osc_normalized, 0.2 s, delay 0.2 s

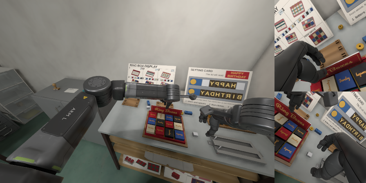R 428 -205 172, 0 0 -100, 100 -1 0, 54, tips 15 12 124, 24 81 126, 7 81 125, -10 40 66, -21 39 60. L 591 -46 114, 9 -1 -100, -99 -8 -8, 15, tips 15 -32 124, 23 -62 126, 6 -61 125, -10 -40 65, -22 -39 57. Base. Head 15 31. Camera 117 21 542, 79 22 -58, 26 -97 -2

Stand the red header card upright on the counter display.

[0.000, 0.000, 0.000, 0.000, 0.000, 0.000, -0.12, 0.000, 0.000, 0.000, 0.000, 0.000, 0.000, 0.000, 0.000, 0.000, 0.000, 0.000, 0.000, 0.000, 0.000, 0.000, -0.137, 0.201, 0.080, 0.000, 0.000, 0.000, 0.70, 0.000, 0.000, 0.000, 0.000, 0.000, 0.000, 0.000, 0.000, 0.000, 0.000, 0.000, 0.000, 0.005, 0.000, 0.007, 0.000, 0.000, 0.000, 0.000, 0.000]
